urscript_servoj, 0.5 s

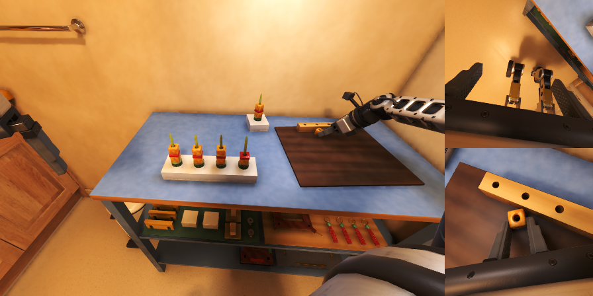R joints 69 85 -92 56 -45 45 -60, 442 -651 848, 60 11 -79, 18 -98 0, 25. L joints 110 45 -87 108 -71 101 -115, 397 169 1054, 0 0 -100, 0 -100 0, 110. Torso joints 369. Camera 116 -37 1251, 68 -34 -65, -44 -90 0
servoj([1.2052, 1.4846, -1.5978, 0.9830, -0.7781, 0.7935, -1.0466]) # right
rq_move(197) # right
servoj([1.9134, 0.7780, -1.5217, 1.8790, -1.2452, 1.7681, -2.0019]) # left
rq_move(0) # left
set_torso([0.369])

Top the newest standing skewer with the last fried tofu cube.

servoj([1.2779, 1.5844, -1.5458, 1.1923, -0.9943, 0.8033, -0.8097]) # right
rq_move(199) # right
